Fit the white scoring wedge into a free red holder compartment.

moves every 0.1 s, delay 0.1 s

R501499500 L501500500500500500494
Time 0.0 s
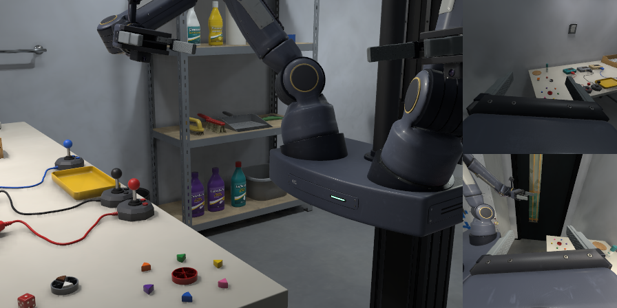C514 R472512507559507420421483441110e496472590 L555512422406507467468511594110e619456500

L497501500500501499500
L489504499500502498488
L476509496501504497500
L461516493501507495494
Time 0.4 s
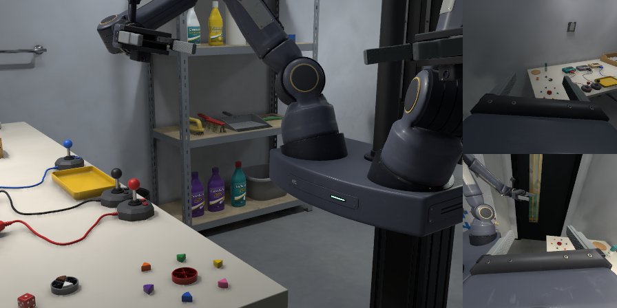C514 R472512507559507420421483441110e496472590 L552513421405509469470512595098e619456498

L452520491501508493500
L449522491501509492494
L450523491501509492500
L452524491501509492494
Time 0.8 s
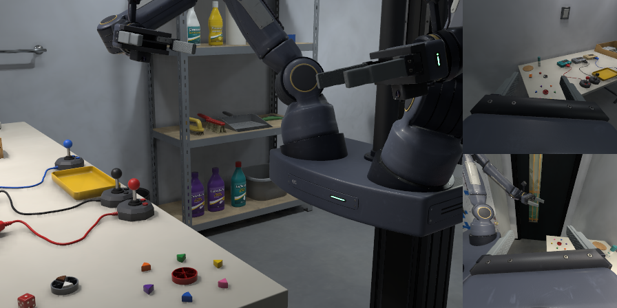C514 R472512506559507420421483441110e496472590 L531521418404519481483513598086e620456479

L450525491501509492500
L452525491501509492494
L452526491501509492500
L451527490501509492494
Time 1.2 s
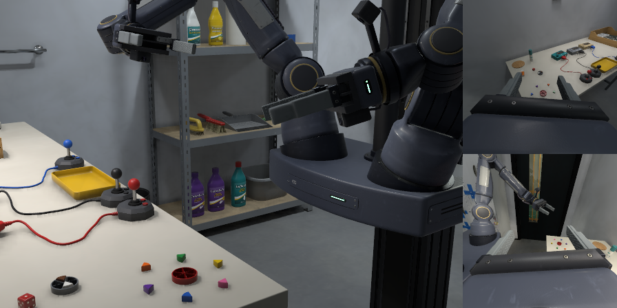C514 R472512506559507420421483441110e496472590 L510532414405531495499512599074e613461456

L453527491501508493500
L453528491501508492494
L453530491501509492500
L454530491501509492494
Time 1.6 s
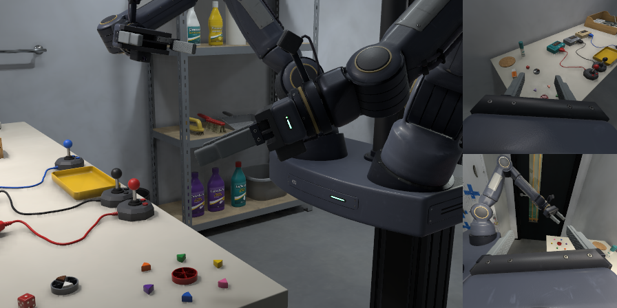C514 R472512506559507420421483441110e496472591 L490544410409541507512510599062e599471437

L454532492501509492500
L454532493501508492500
L457533495501508493500
L457535496501508493500
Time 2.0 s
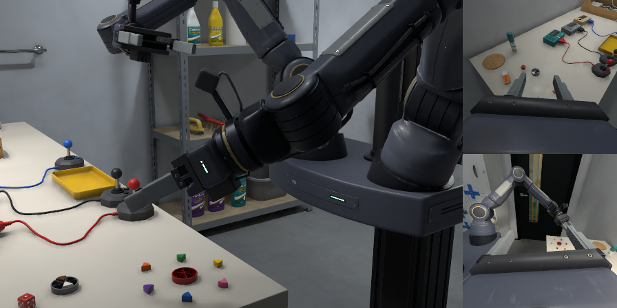C514 R472512506559507420421483441110e496472591 L472556407415550519525506597056e578483429

L461534498501507493500
L467531500500506494500
L476526501500504496500
L483521502500503497500
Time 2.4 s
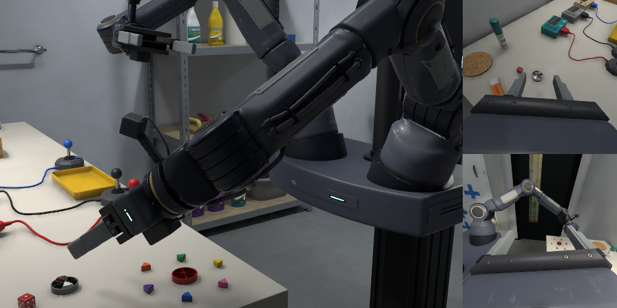C514 R472512506559507420421483441110e496472591 L454572406424558529537502593056e558499427

L488515503500503498500
L493510502500502499500
L497505501
L500501500500500500500
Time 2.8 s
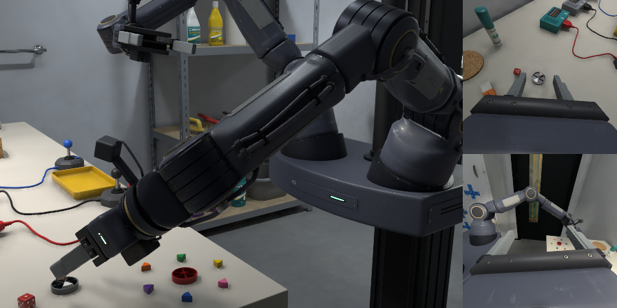C514 R472512506559507420421483441110e496471591 L449578407427560532540500592056e550508428

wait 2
L501499501
hold
L500500501
L496504502
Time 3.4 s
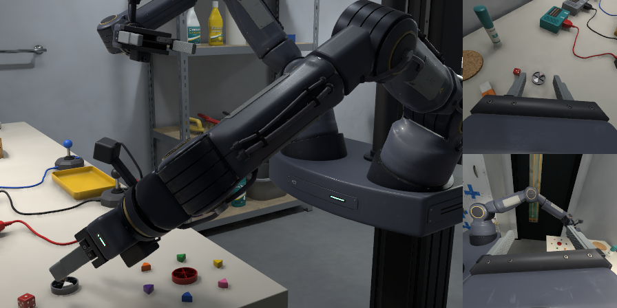C514 R472512506559507420421483441110e496472591 L449579407427560532540500592056e550508428

L492508503
L491511504
L493511504
L495510503
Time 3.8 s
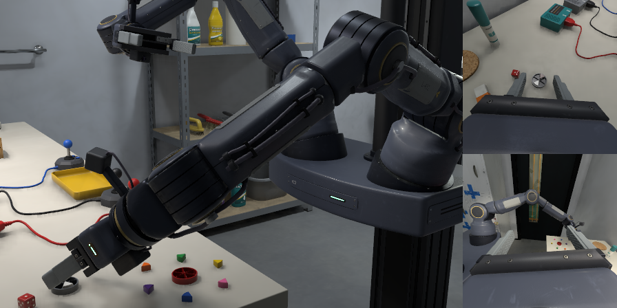C514 R472512506559507420421483441110e496472591 L445582408427560532540500592056e548512428

L497507502
L498505501
L500503501
hold
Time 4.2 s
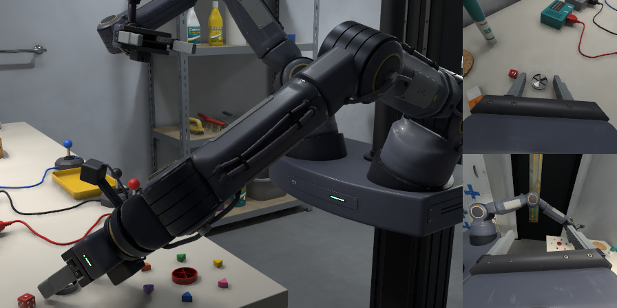C514 R472512506559507420421483441110e496471591 L444586409427560532540500592056e546515429

L501499500
L501499500500500500497
L501499500500500500496
hold
hold
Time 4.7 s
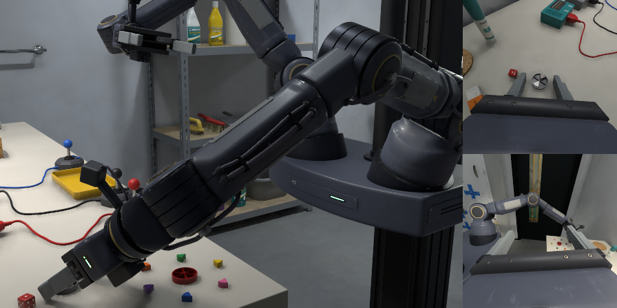C514 R472512506559507420421483441110e496472591 L444586409427560532540500592056e546515429

L501499501500500500497
hold
L501499501500500500497
hold
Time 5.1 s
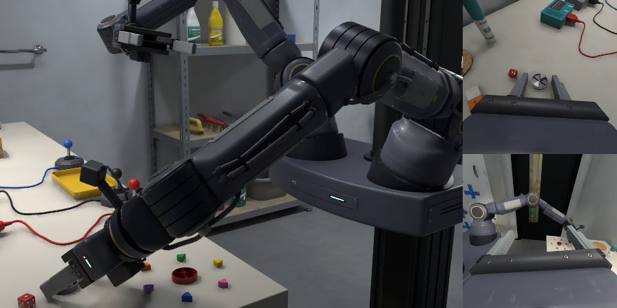C514 R472512506559507420421483441110e496472591 L444586409427560532540500592049e546515429

L501499500500500500497
hold
L501499500500500500497
hold
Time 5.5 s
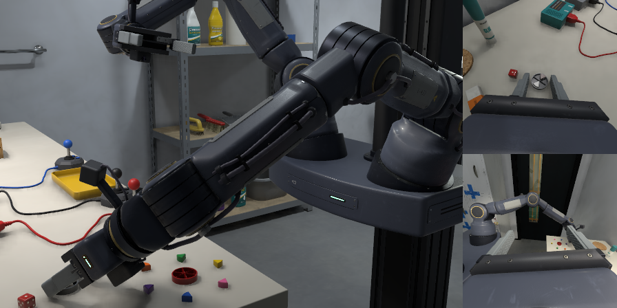C514 R472512506559507420421483441110e496472591 L444586409427560532540500592043e546515429

L501499501500500500497
hold
L501499501500500500497
hold
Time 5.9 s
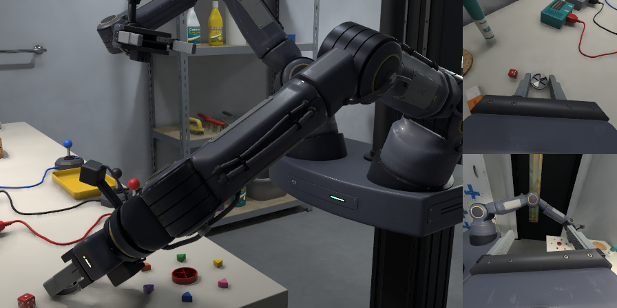C514 R472512506559507420421483441110e496472591 L444586409427560532540500592037e546515429

hold
L502499501
L505499502
L510499505
L516499509
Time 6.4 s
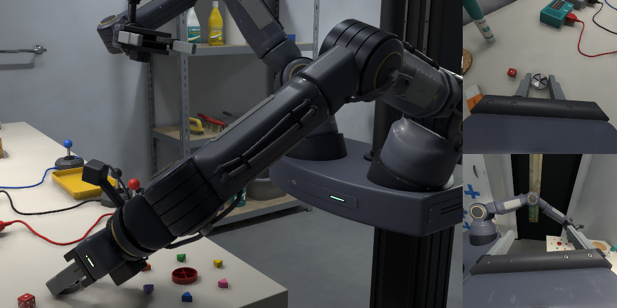C514 R472512506559507420421483441110e496472591 L445586410427560532540500592035e546514429

L519499510
L517499508
L513500506
L509500505
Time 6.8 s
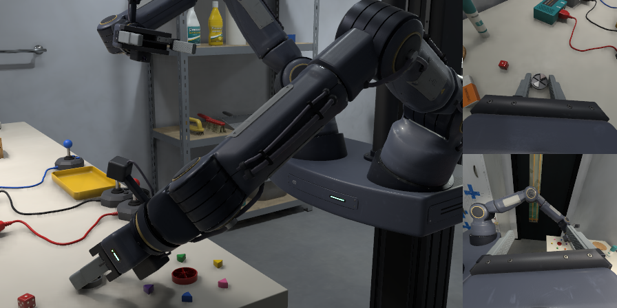C514 R472512506559507420421483441110e496472591 L452586413427560532540500592035e551508427

L505499503
hold
hold
hold
hold
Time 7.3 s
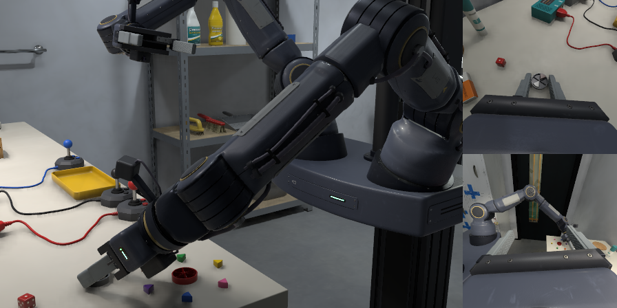C514 R472512506559507420421483441110e496472591 L453586414427560532540500592035e553506427

L501499501
L502499501
hold
hold
L501499500500500500513
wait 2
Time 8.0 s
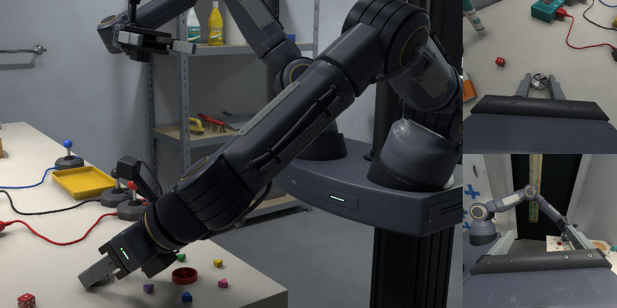C514 R472512506559507420421483441110e496472591 L454586414427560532540500592035e553506427

hold
L501499501
L501496501
L501492501
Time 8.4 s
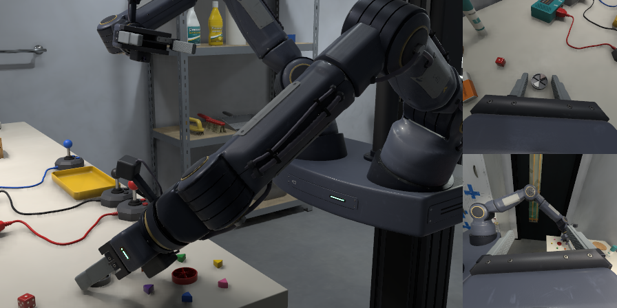C514 R472512506559507420421483441110e496472591 L454586414427560532540500592048e553506427

L501490500499500498500
L501490500497500495500
L502490499495500489500
L503491498493501483497
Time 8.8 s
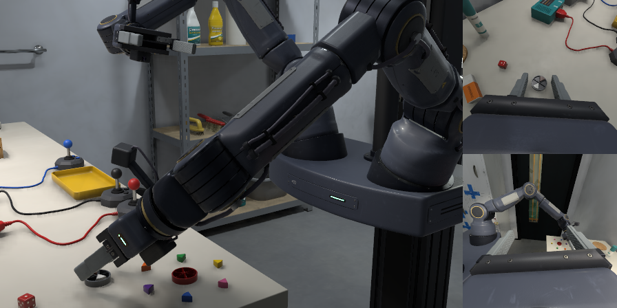C514 R472512506559507420421483441110e496472591 L454582414431565530540500592048e553503429

L503492498491501480496
L504494498490500479500
L505496497490500479497
L505496496490500479500
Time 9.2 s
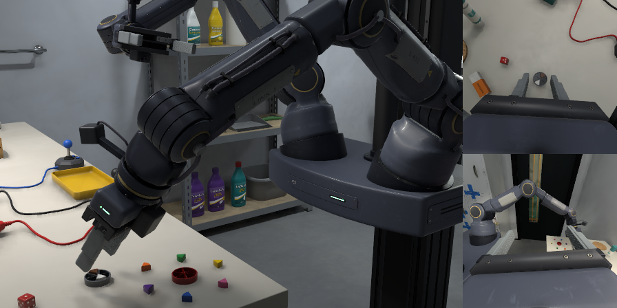C514 R472512506559507420421483441110e496472591 L455579413452585521541500591042e544498440

L504498497491500480497
L504499498492500481500
L504500498493501484497
L503500498494501487500
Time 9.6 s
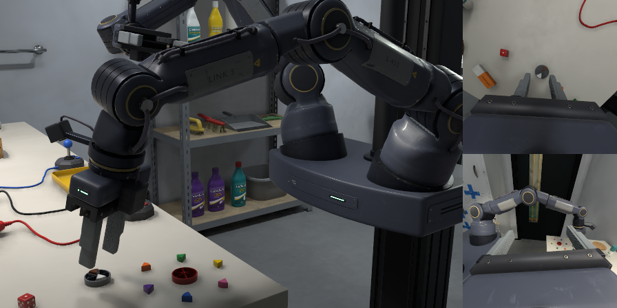C514 R472512507559507420421483441110e496472591 L456579411479597510541500591036e534505449

L503500499496500490497
L502500500498500494500
L502500500499500497497
L502500500
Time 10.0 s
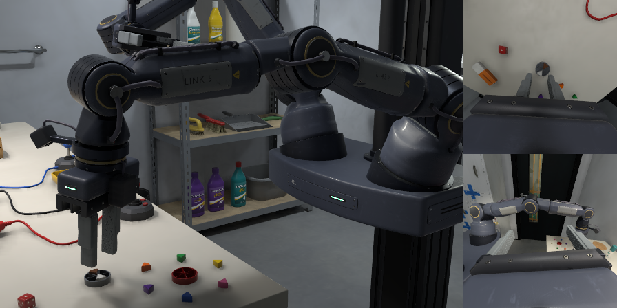C514 R472512507559507420421483441110e496471591 L457579411491599504542500591030e529516450

L502499500500500500497
hold
L502500501500500501497
L502505500500500500500
